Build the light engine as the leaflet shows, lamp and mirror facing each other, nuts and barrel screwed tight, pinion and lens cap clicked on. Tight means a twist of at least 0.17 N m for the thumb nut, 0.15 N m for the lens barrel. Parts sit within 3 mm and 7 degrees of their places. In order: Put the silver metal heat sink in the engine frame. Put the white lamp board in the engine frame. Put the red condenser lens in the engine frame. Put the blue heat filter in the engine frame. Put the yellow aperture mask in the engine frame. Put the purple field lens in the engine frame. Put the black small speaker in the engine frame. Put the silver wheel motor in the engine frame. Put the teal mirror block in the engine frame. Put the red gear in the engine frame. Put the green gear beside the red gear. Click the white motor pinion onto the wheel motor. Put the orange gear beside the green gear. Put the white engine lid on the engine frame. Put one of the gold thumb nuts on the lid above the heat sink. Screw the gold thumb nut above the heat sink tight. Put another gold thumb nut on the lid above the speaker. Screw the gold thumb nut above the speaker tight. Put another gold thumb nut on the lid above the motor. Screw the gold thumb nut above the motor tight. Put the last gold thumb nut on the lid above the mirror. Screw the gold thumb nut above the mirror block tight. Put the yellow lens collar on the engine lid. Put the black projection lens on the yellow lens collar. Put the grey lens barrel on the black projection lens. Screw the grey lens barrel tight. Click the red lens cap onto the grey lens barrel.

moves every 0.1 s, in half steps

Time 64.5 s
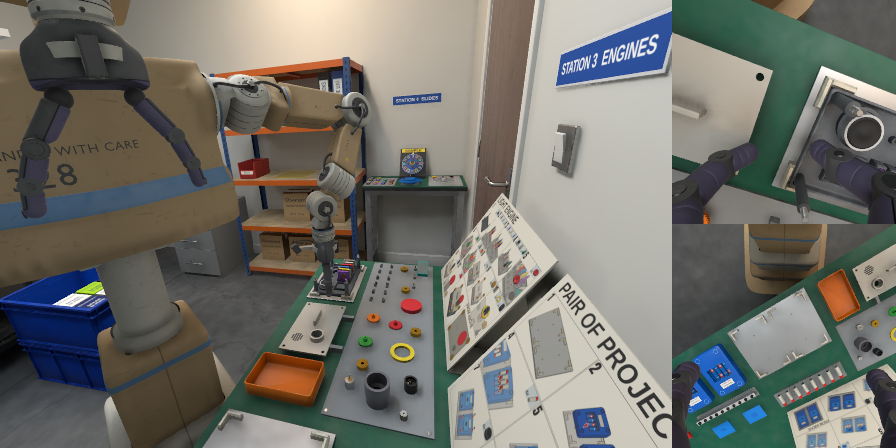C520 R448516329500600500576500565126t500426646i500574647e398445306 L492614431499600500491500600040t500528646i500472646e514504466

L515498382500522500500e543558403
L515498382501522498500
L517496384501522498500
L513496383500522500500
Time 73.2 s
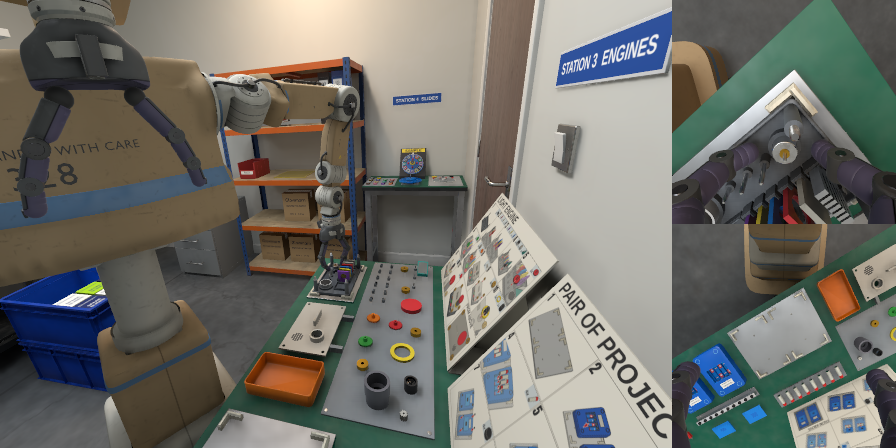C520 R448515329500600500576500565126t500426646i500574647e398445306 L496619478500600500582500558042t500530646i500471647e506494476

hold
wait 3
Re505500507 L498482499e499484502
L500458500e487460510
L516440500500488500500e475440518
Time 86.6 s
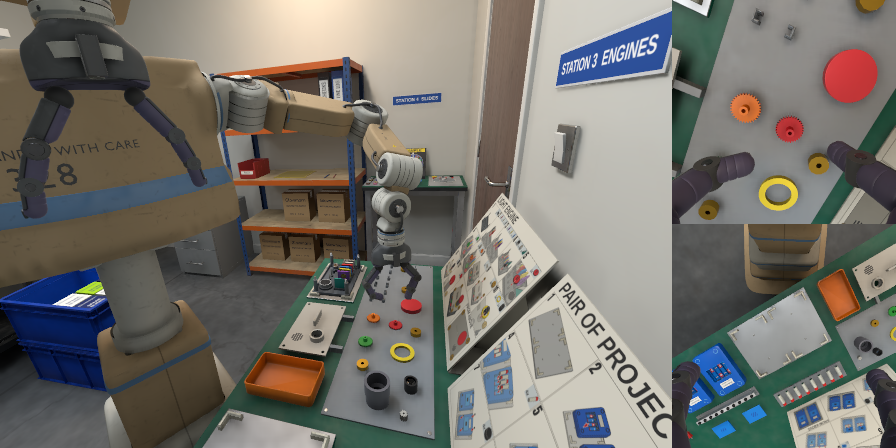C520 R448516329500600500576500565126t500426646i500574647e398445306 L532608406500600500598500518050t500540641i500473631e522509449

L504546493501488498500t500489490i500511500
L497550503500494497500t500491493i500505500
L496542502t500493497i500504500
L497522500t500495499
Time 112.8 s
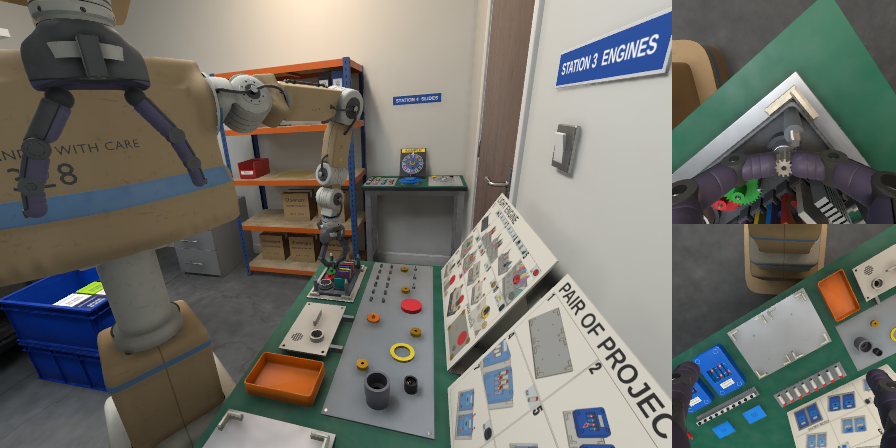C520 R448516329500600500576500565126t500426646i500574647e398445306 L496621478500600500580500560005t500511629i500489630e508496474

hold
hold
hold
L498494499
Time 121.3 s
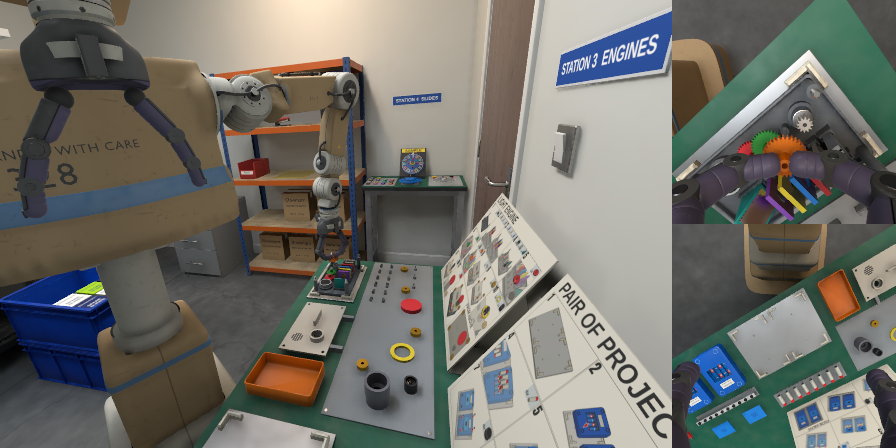C520 R448516329500600500576500565126t500426646i500574647e398445306 L495612472500600500582500557004t500511629i500491629e507487476

hold
hold
L497498500
L497500500
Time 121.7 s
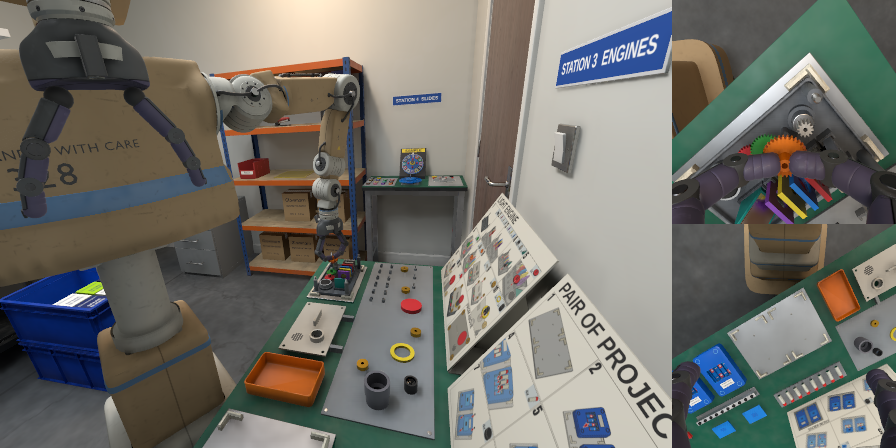C520 R448515329500600500576500565126t500426646i500574647e398445306 L495613473500600500582500557004t500511629i500491629e507487475

L497502500
L497504500
L497506500
L499506502
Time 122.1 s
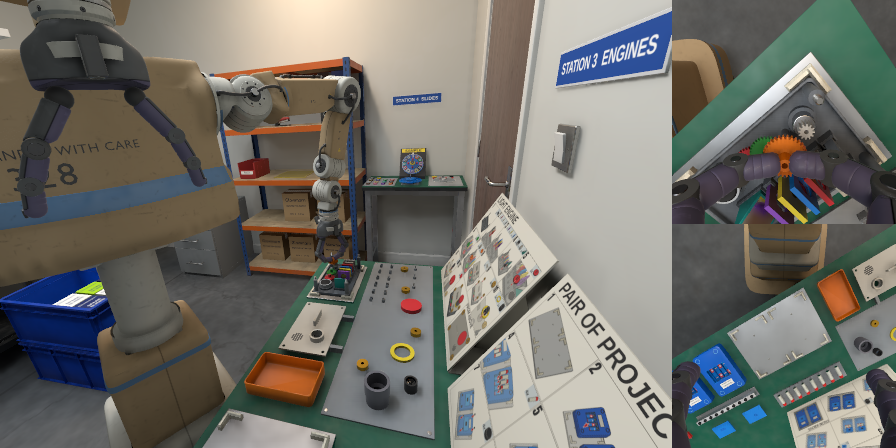C520 R448515329500600500576500565126t500426646i500574647e398445306 L495614473500600500582500557004t500511629i500491629e507489475

L499506502
L497508500
L497508500
L497506500
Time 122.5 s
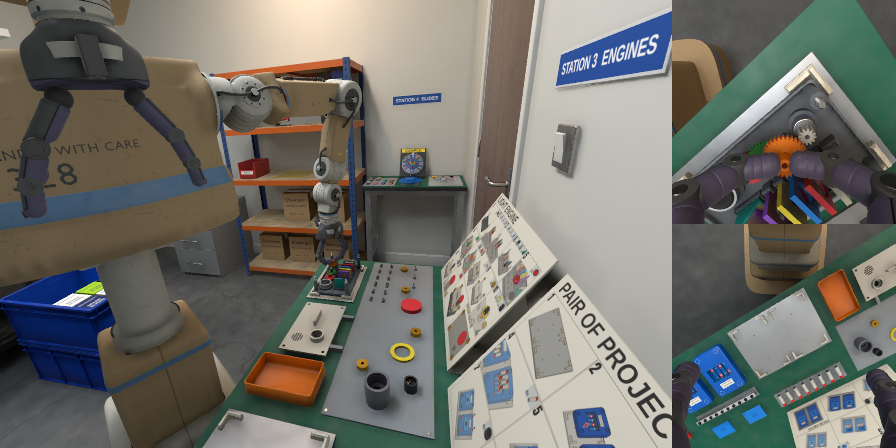C520 R448515329500600500576500565126t500426646i500574647e398445306 L495616473500600500582500557004t500511629i500490630e508491475

L498506499
L498506499
L497506500
L497504500
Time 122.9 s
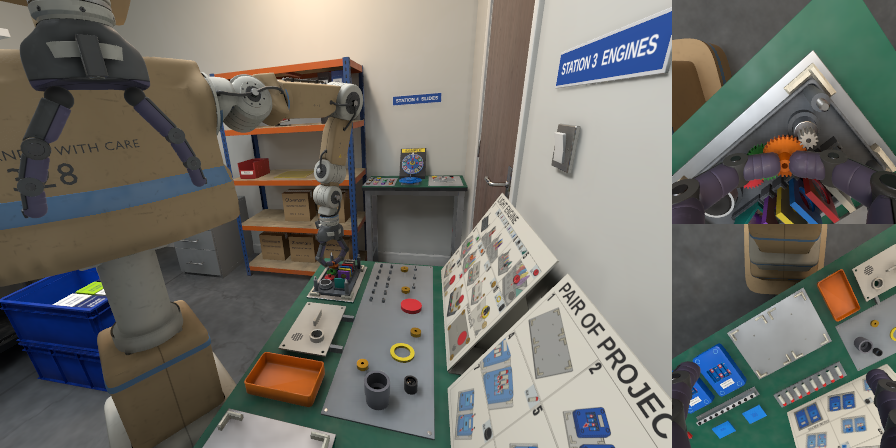C520 R448515329500600500576500565126t500426646i500574647e398445306 L495618473500600500582500557004t500511629i500490630e508493474

L497502500
hold
hold
hold
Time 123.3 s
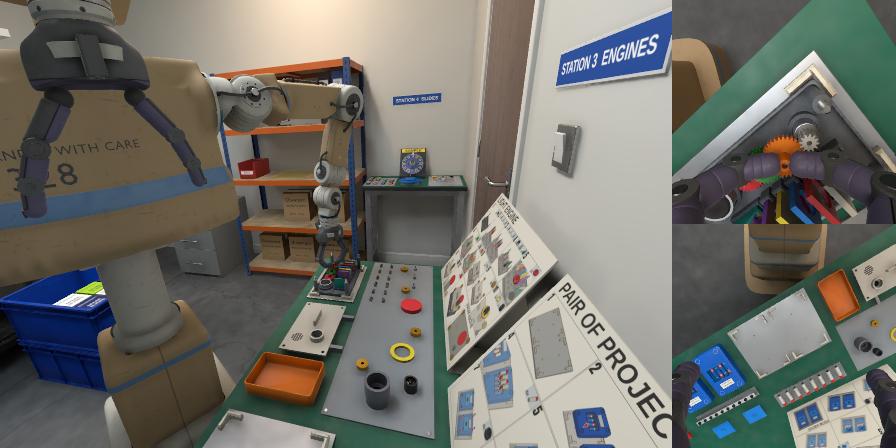C520 R448515329500600500576500565126t500426646i500574647e398445306 L495619473500600500582500557004t500511629i500490630e509494474

Lt500498499i500504498
Lt500500501i500501500
Lt500502500i500498500
Lt500504500i500496500
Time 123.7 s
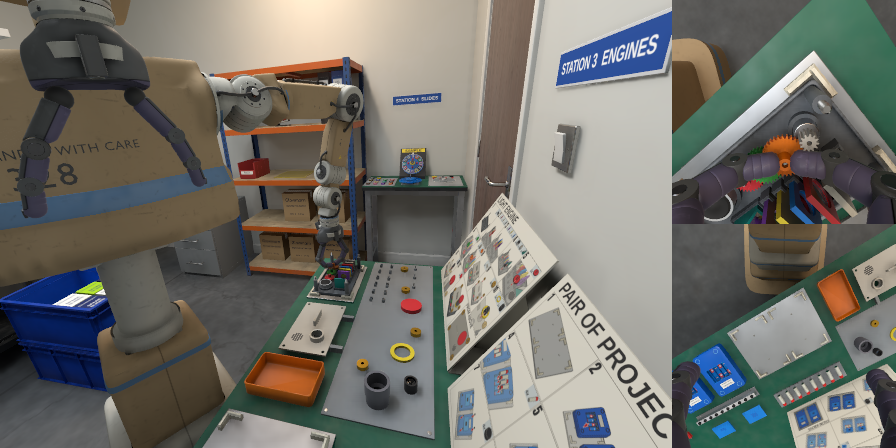C520 R448515329500600500576500565126t500426646i500574647e398445306 L495619473500600500582500557006t500513630i500489630e509494474

Lt500504499i500496499
Li500496500
hold
hold
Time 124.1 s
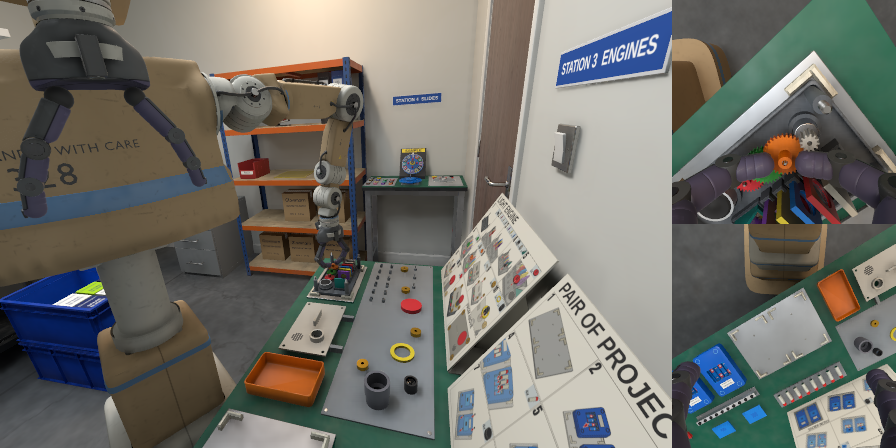C520 R448515329500600500576500565126t500426646i500574647e398445306 L495619473500600500582500557014t500516629i500485630e509494474

hold
hold
L498488499
L498472499t500501501
L497460500
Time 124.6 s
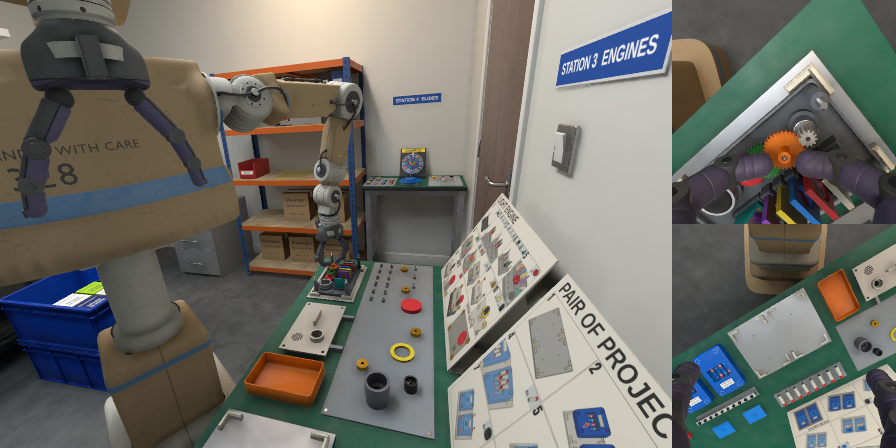C520 R448516329500600500576500565126t500426646i500574647e398445306 L495616473500600500582500557015t500517629i500485630e508491475

L496456502
L496464502i500499501
hold
hold
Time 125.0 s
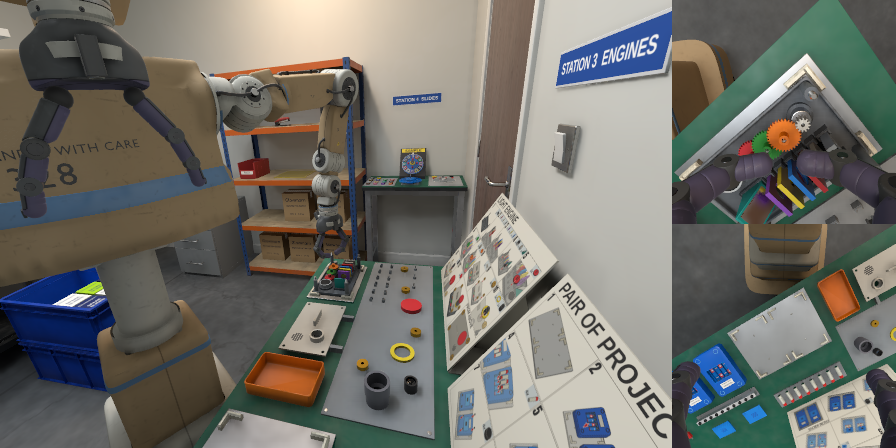C520 R448515329500600500576500565126t500426646i500574647e398445306 L495610473500600500582500557016t500517630i500484630e506484476

L497498500
hold
L495496488500506500500
L492496469500512500500
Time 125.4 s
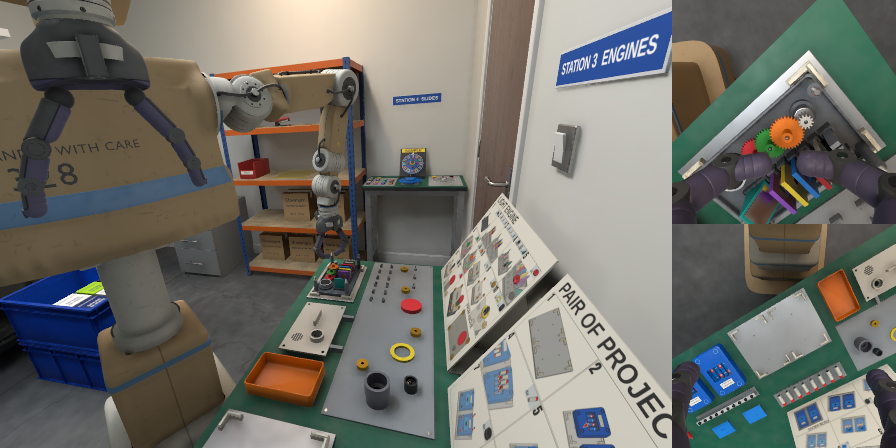C520 R448515329500600500576500565126t500426646i500574647e398445306 L494610471500600500584500555016t500517630i500484631e506484476

L488498440500522500500
L482498409500534500500
L479498388500542500500
L477498381500544500500
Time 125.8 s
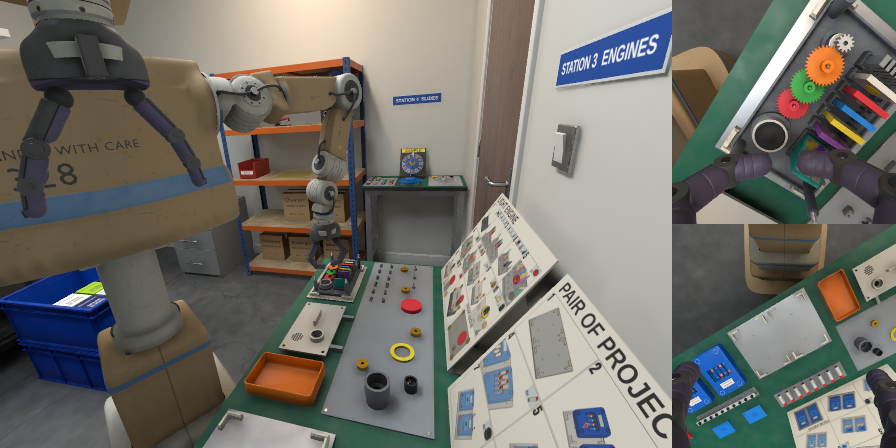C520 R448516329500600500576500565126t500426646i500574647e398445306 L491610451500600500595500532016t500517630i500484631e508488474

L475498380500544500500
L474498382500544500500
L475498377500546500500
L475498377500546500500e543604405
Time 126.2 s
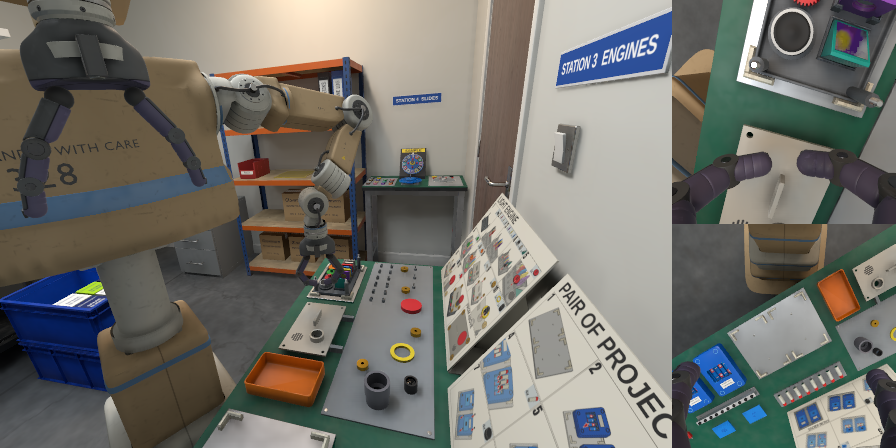C520 R448515329500600500576500565126t500426646i500574647e398445306 L487610426500600499600500500016t500517630i500484631e514504466

L479502383501546498500
L483510396503542497500
L485524422501532498500
L488538458503518500500
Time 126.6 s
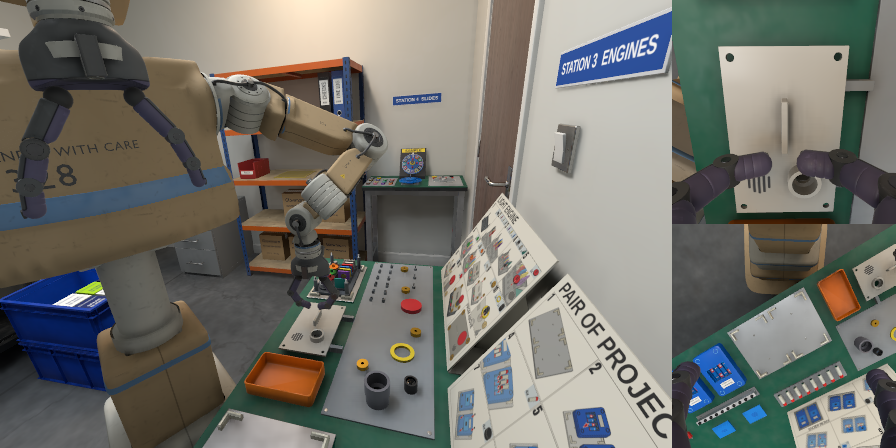C520 R448516329500600500576500565126t500426646i500574647e398445307 L484614406500600499596499473016t500517630i500484631e520522443

L493534486503508500500
L496516499
hold
hold
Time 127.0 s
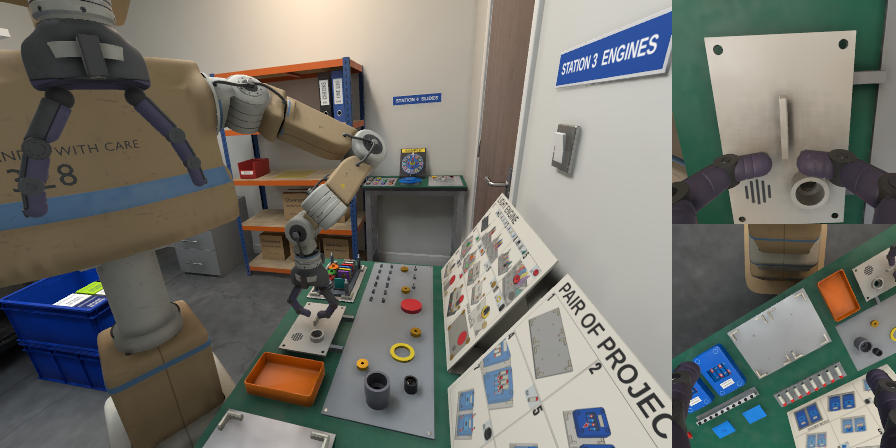C520 R448515329500600500576500565126t500426646i500574647e398445307 L484618406500600500596500471016t500517630i500484631e519525440

hold
hold
hold
L496498499
hold
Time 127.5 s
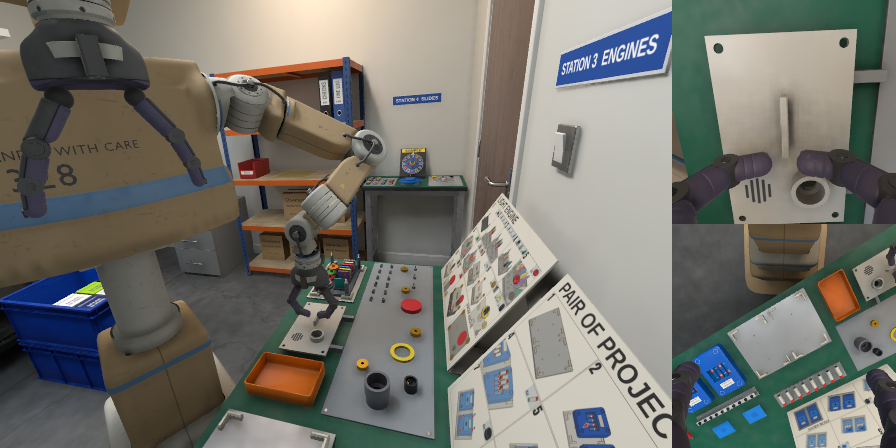C520 R448515329500600500576500565126t500426646i500574647e398445307 L483618406500600500596500471016t500517630i500484631e519525440

hold
L497496500
hold
L497498500
L497508500
L499518502499500502500
L499524502
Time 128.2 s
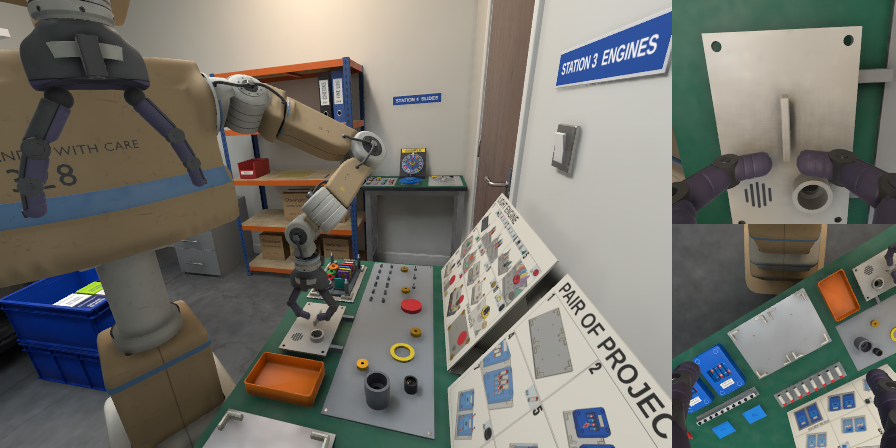C520 R448516329500600500576500565126t500426646i500574647e398445307 L483620406500600500596500471016t500517630i500484631e519526441

L499522502
L497512500
hold
hold
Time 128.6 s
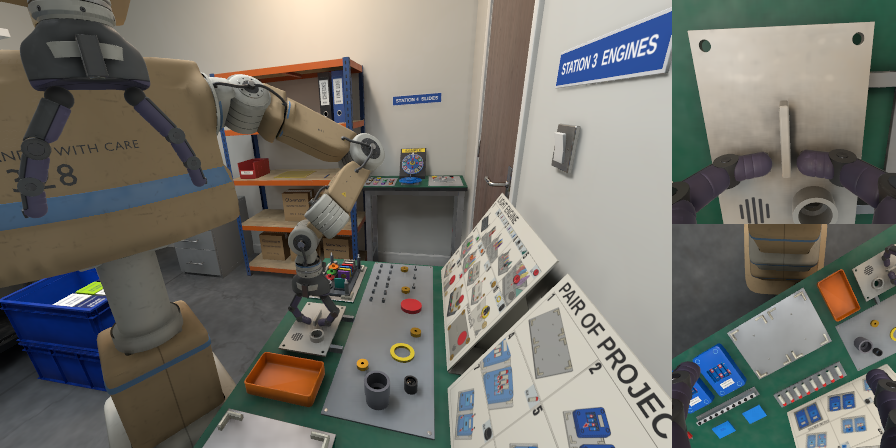C520 R448515329500600500576500565126t500426646i500574647e398445307 L483623406500600499596500471016t500517630i500484631e518527442

hold
Lt500495500i500505500
hold
Lt500495500i500505500
Lt500497500i500505500
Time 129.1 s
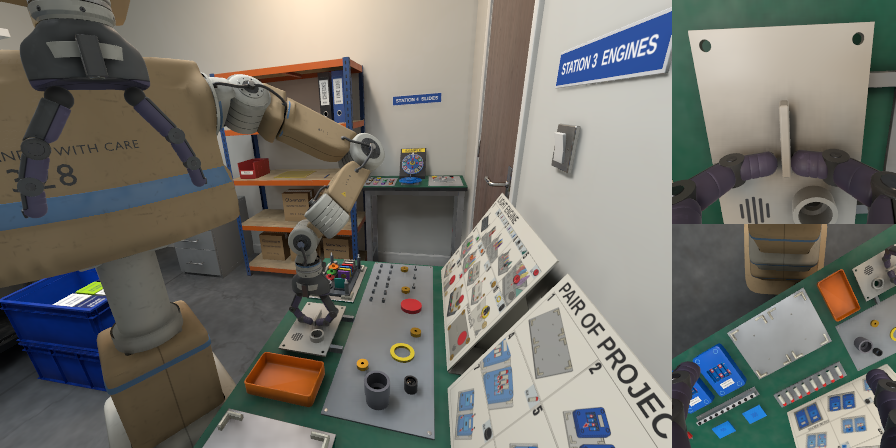C520 R448515329500600500576500565126t500426646i500574647e398445307 L483623406500600499596500471007t500512630i500488631e518527442

Lt500497500i500505500
Lt500497500i500505500
Lt500499499i500504498
Lt500494495i500510492
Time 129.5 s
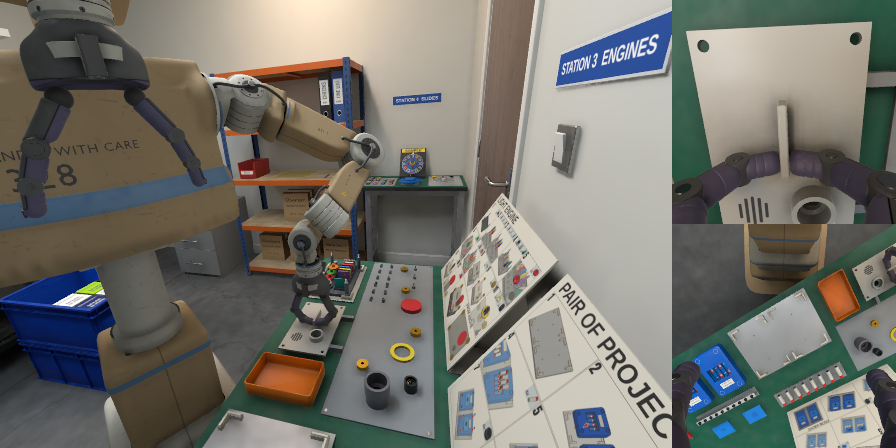C520 R448515329500600500576500565126t500426646i500574647e398445307 L483623406500600499596500471002t500511630i500492631e518527442

Lt500490492i500517487
Lt500489492i500517487
L497490500t500489493i500518488
L497480500
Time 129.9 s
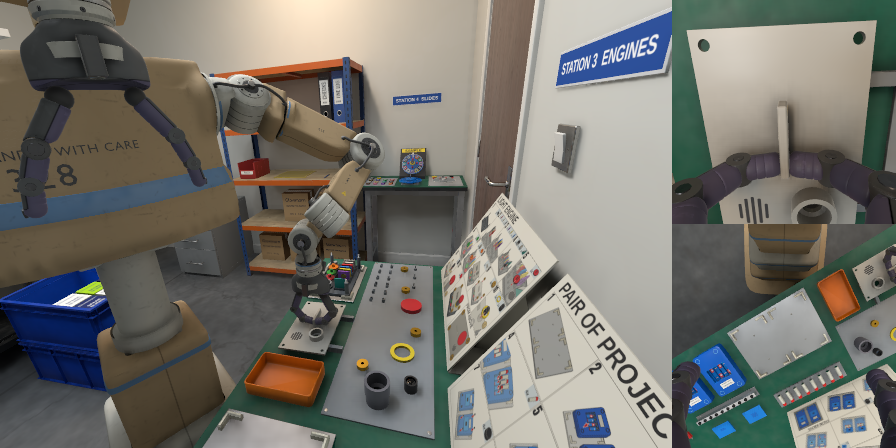C520 R448516329500600500576500565126t500426646i500574647e398445307 L483622406500600499596500471001t500510629i500492630e518527442

L499460502
L499436507
L505428528
L514440558501500498500
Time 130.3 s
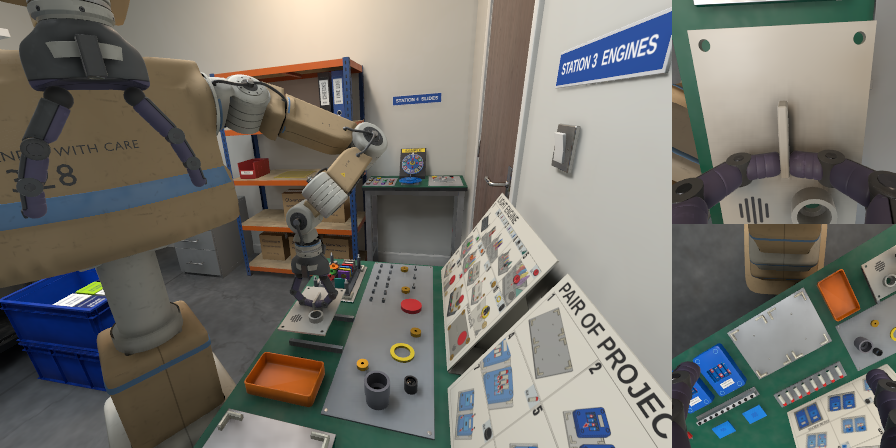C520 R448516329500600500576500565126t500426646i500574647e398445307 L485610410500600499596500471001t500510629i500492630e520521444

L520460585
L523480603
L527492611
L531496612
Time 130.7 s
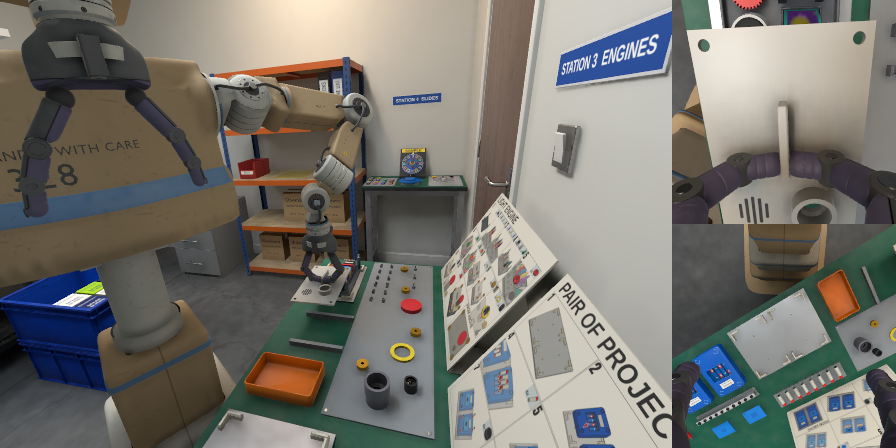C520 R448515330500600500576500565126t500426646i500574647e398445307 L490607431500600500596500472001t500510629i500493630e514503466

L532496611
L532496611
L531496607
L525500592e476460519
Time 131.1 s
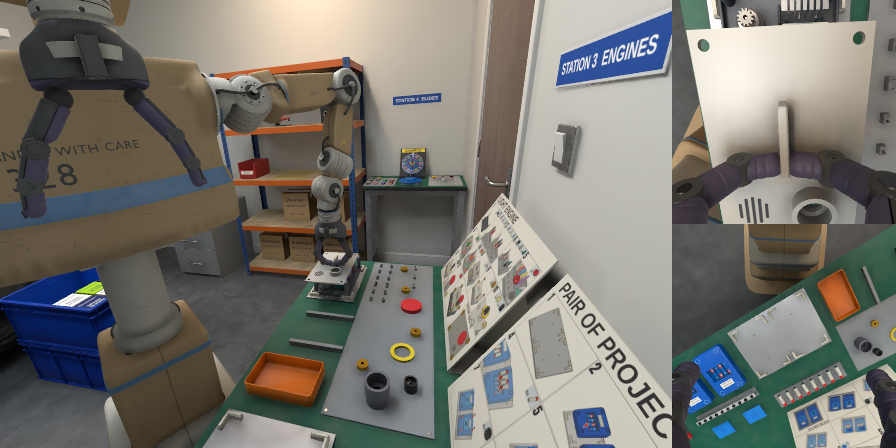C520 R448516329500600500576500565126t500426646i500574647e398445306 L496607453500600500596500471000t500510629i500493630e507486475

L516506571
L511512549
L504512529
hold
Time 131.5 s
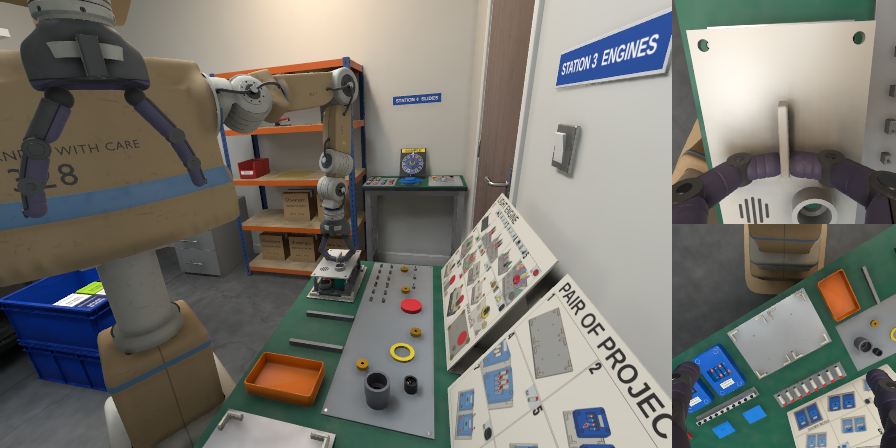C520 R448516329500600500576500565126t500426646i500574647e398445306 L499610463500600499596500471000t500510629i500493630e506485476

hold
hold
L497498500500502500500
L497500500500502503500
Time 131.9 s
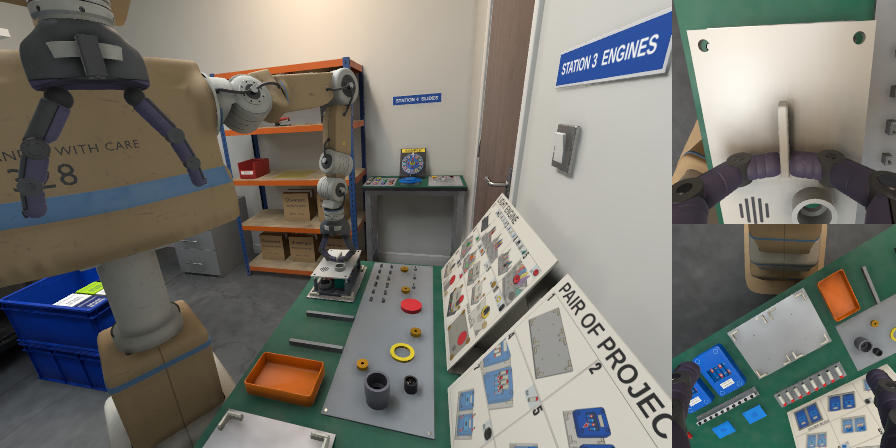C520 R448515329500600500576500565126t500426646i500574647e398445306 L499610463500600499596500471001t500510629i500493630e506485476

L497504500500500506500
L498506499
L497508500
L497508500
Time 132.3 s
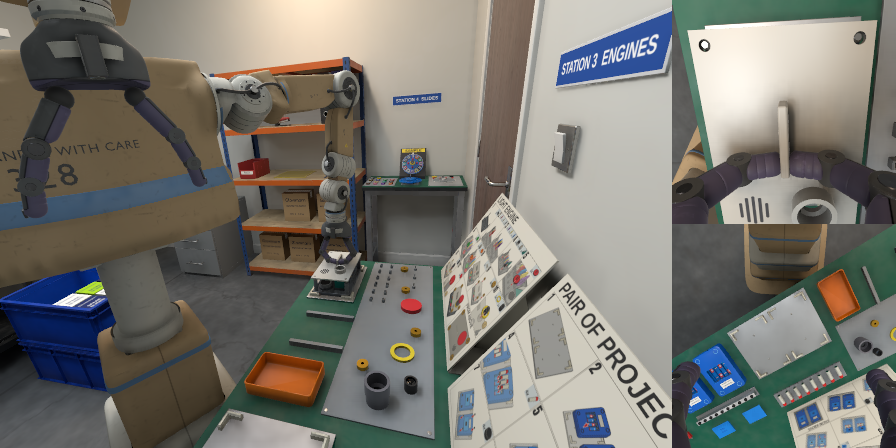C520 R448516329500600500576500565126t500426646i500574647e398445306 L499612462497600499596503471001t500510629i500493630e507487476

L497508500
L497508500
L497506500
hold
L497496500
